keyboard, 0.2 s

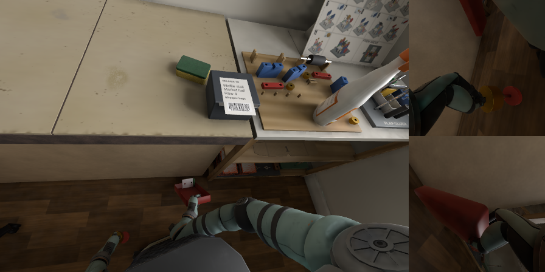R 119 821 59, 49 86 15, 3 -19 98, 0, tips 12 30 103, 18 43 104, 3 42 102. L -256 901 -104, -30 95 4, -34 -7 -94, 0, tips 10 -36 103, 17 -36 103, 3 -46 108. Base. Head -22 36. Camera 1058, 16 87 46, 98 -18 0

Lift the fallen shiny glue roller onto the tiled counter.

-
